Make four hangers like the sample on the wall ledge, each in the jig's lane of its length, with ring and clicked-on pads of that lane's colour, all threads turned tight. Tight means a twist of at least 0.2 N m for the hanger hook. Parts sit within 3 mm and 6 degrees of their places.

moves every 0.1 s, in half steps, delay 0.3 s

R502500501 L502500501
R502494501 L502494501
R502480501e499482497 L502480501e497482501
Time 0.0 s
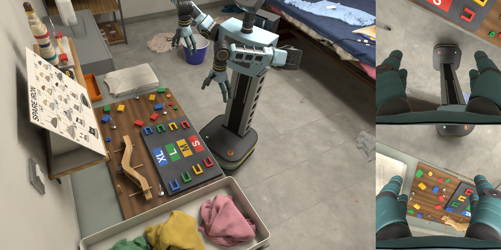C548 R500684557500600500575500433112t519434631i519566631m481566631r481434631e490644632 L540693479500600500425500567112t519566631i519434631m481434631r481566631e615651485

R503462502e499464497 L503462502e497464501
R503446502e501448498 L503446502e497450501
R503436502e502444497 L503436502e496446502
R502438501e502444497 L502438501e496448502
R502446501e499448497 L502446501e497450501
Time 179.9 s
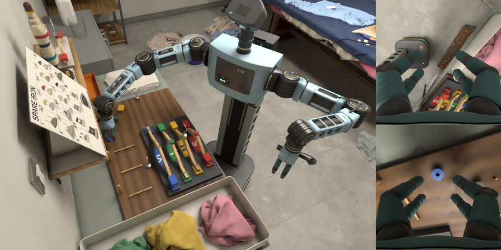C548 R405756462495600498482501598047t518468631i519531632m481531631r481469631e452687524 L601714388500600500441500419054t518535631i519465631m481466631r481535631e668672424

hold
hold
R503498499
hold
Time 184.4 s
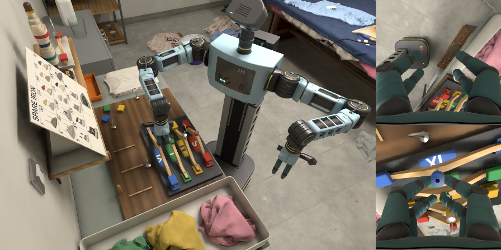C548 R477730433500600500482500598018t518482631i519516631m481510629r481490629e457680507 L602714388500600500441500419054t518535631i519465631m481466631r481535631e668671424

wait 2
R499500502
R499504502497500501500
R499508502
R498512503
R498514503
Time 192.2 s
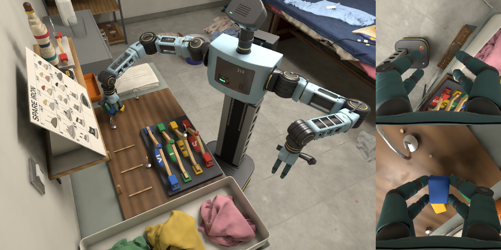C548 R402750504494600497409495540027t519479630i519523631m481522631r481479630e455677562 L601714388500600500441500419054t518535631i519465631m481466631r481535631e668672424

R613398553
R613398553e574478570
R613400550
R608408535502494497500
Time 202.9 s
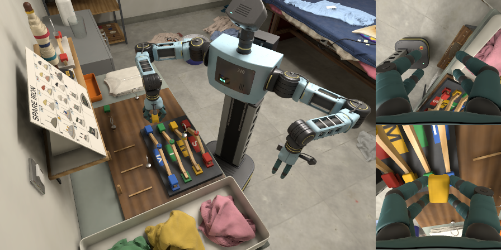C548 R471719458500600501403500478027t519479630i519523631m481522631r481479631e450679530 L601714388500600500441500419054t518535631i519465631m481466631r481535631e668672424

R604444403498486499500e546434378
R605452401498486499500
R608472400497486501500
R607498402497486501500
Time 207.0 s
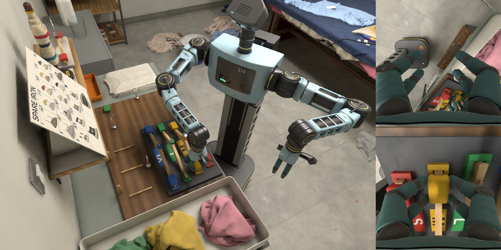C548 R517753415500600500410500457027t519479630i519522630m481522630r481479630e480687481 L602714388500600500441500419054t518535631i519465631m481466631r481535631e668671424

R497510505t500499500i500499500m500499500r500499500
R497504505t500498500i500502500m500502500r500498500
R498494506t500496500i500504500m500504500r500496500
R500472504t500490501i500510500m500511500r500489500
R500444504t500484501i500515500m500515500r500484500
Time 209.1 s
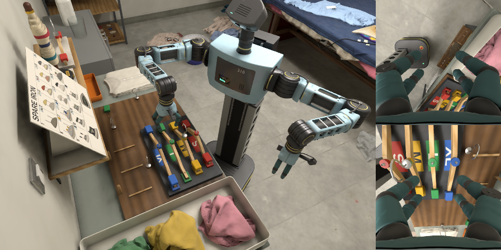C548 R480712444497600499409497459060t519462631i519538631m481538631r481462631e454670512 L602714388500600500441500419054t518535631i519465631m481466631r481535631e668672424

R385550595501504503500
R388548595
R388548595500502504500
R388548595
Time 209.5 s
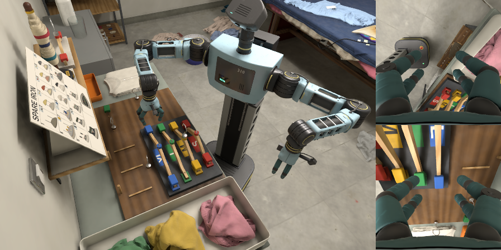C548 R459721460496600499408496460060t519462631i519538631m481538631r481462631e450674534 L602714388500600500441500419054t518535631i519465631m481466631r481535631e668672424

R388548595501504506500
R387548592
R387548592
R389548593501502503500
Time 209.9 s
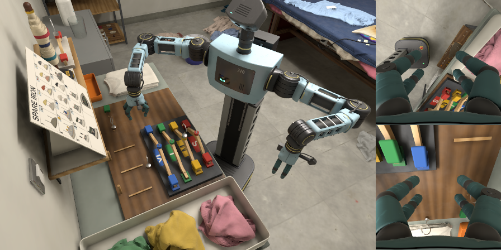C548 R439730476495600499408495461060t519462631i519538631m481538631r481462631e451675551 L601714388500600500441500419054t518535631i519465631m481466631r481535631e668672424

R389548593500502504500
R389546593500504504500
R387546592500504504500
R387546592
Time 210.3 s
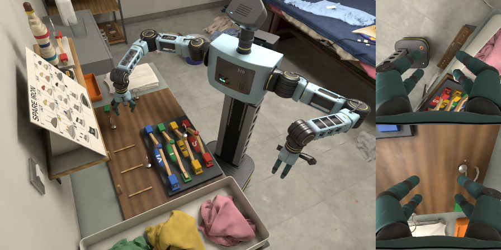C548 R416739494493600499407494463060t519462631i519538631m481538631r481462631e455675562 L601714388500600500441500419054t518535631i519465631m481466631r481535631e668672424

R392546588500502504500
R402544580500502504500
R430544558500502504500e489510472
R457544534
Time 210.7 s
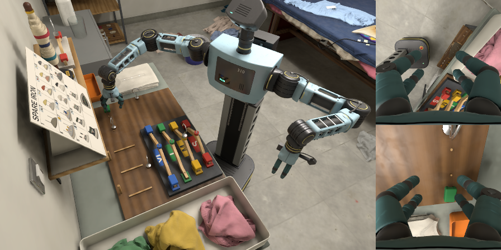C548 R398747508492600499407493465060t519462631i519538631m481538631r481462631e455676563 L601714388500600500441500419054t518535631i519465631m481466631r481535631e668672424

R481530514
hold
hold
hold
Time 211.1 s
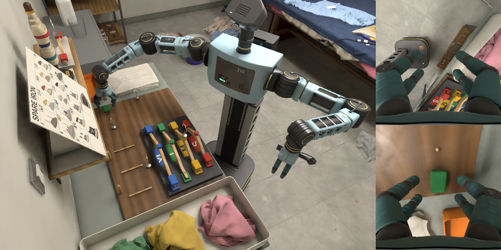C548 R386755518491600499407491465060t519462631i519538631m481538631r481462631e453679558 L601714388500600500441500419054t518535631i519465631m481466631r481535631e668671424

R502500501
hold
hold
hold
hold
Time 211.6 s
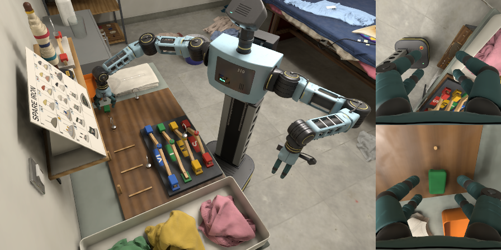C548 R386756518490600499407491466060t519462631i519538631m481538631r481462631e453679558 L601714388500600500441500419054t518535631i519465631m481466631r481535631e668671424

R503498499
R506498499
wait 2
R502498501
hold
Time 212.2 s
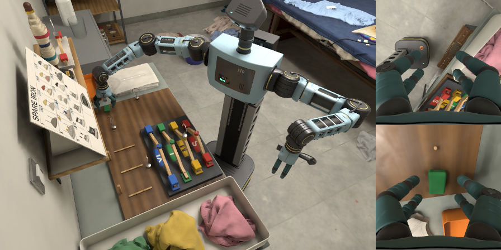C548 R386756518490600499407491465060t519462631i519538631m481538631r481462631e453679558 L601714388500600500441500419054t518535631i519465631m481466631r481535631e668671424

hold
R499522502499504502500t500512501i500488500m500488500r500512501
R499544502499508502500
R499542502t500512500i500488500m500488500r500512500
Rt500505500i500492500m500492500r500508500
R502506501500502500500t500509498i500488497m500488497r500512497
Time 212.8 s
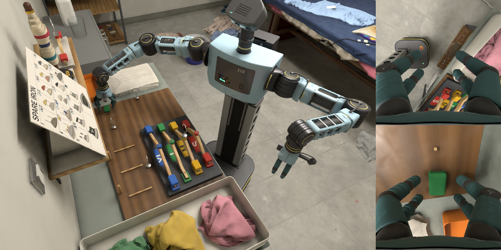C548 R386758518490600499406490467050t519467631i519534632m481534632r481466631e453679558 L601714388500600500441500419054t518535631i519465631m481466631r481535631e668671424

Rt500505500i500495500m500495500r500505500
Rt500508498i500489497m500489497r500511497
R502498501t500517494i500474490m500474490r500526490
Rt500526487i500460478m500461478r500538479
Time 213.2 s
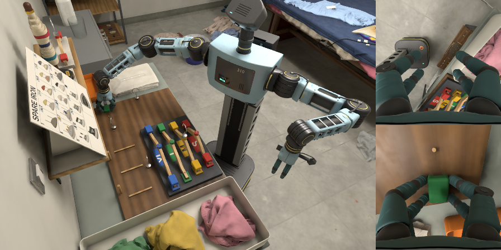C548 R386762518490600499405490469031t519477631i519523631m481523631r481476631e453681556 L601714388500600500441500419054t518535631i519465631m481466631r481535631e668671424

R502494501i500460477m500460477r500539478
R502474501m500461478r500538479
R503448499t500524489i500461478
R511416493
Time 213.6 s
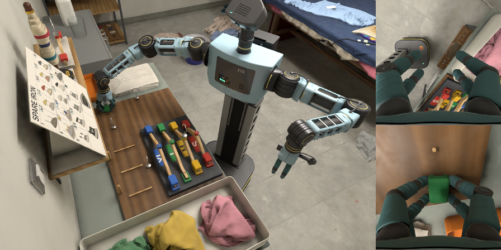C548 R386762518490600499405490469027t519479630i519523631m481522631r481478631e453681555 L601714388500600500441500419054t518535631i519465631m481466631r481535631e668671424

R523394482
R547390459500498500500
R571404433
R592432411
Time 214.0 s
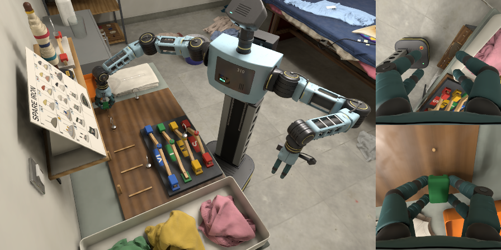C548 R387753517490599499405490469027t519479630i519522631m481522631r481478631e454679558 L601714388500600500441500419054t518535631i519465631m481466631r481535631e668671424

R604458400498496499500
R610476394
R612484394499496497500
R612486394
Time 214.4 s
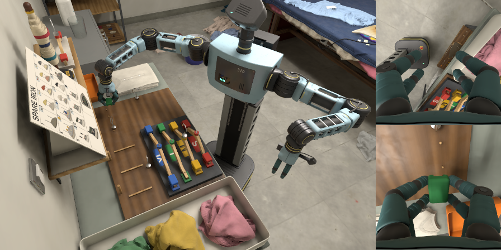C548 R399737505489599499406489468027t519479630i519522631m481522631r481478631e455675563 L601714388500600500441500419054t518535631i519465631m481466631r481535631e668671424

R612486394499496497500e481504448
R613486392e480500438
R613486392498496499500
R612486394500496500500
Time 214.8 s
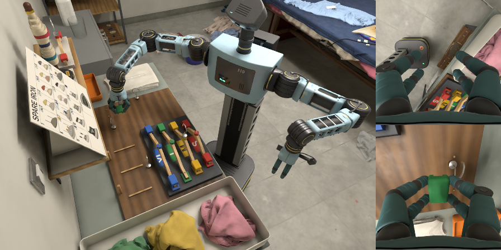C548 R418734487490599499406490466027t519479630i519522631m481522631r481478631e454675559 L601714388500600500441500419054t518535631i519465631m481466631r481535631e668671424

R612486394
R610484394498496499500
R610484394498496499500
R611484395498496499500
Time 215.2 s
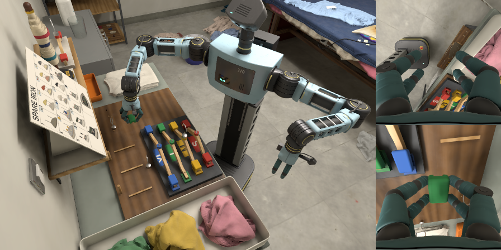C548 R440732466489599499407490464027t519479630i519522631m481522631r481478631e450676543 L601714388500600500441500419054t518535631i519465631m481466631r481535631e668671424

R611486395498496499500
R610486397498496499500
R608486396e537492374
R608486396498496499500
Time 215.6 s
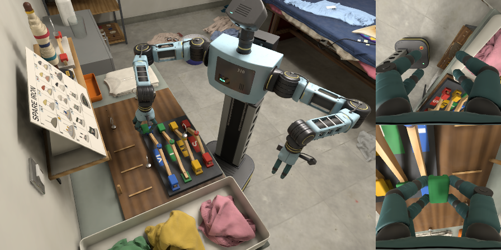C548 R459729447490599498408490462027t519479630i519522631m481522631r481478631e451677523 L601714388500600500441500419054t518535631i519465631m481466631r481535631e668671424

R608484396498496499500
R610484397498496499500
R610490397498496499500
R605508401
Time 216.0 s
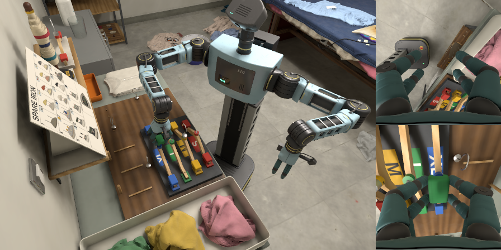C548 R476727431490599498409490460027t519479630i519522631m481522631r481478631e456676507 L602714388500600500441500419054t518535631i519465631m481466631r481535631e668672424

R597534407497496501500
R573570430
R548596454
R522596481
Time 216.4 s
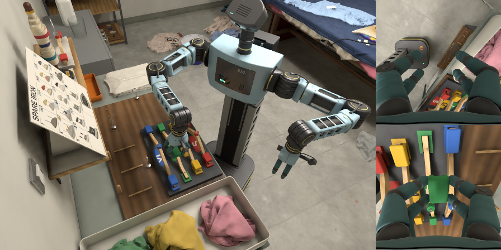C548 R498728410490600499410491458027t519479630i519522631m481522631r481478631e475675483 L602714388500600500441500419054t518535631i519465631m481466631r481535631e668672424

R506578494
R499546502
R498522503
R498506503
